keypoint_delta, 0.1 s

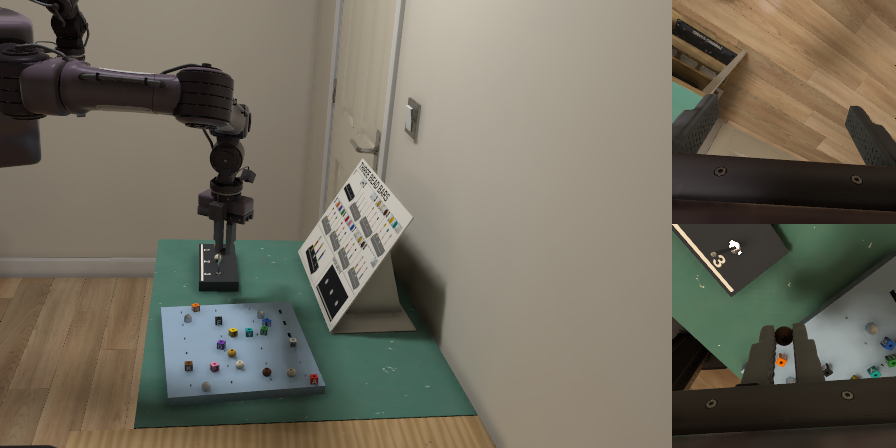R -190 633 1446, 0 100 0, 93 0 -36, 14. L -643 445 1842, 0 100 0, -61 0 79, 110. Base. Camera 764, 3 36 93, 100 -8 0

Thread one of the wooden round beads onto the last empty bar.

R488483546513500494487500505 L500500500500500501500500501 B500500500
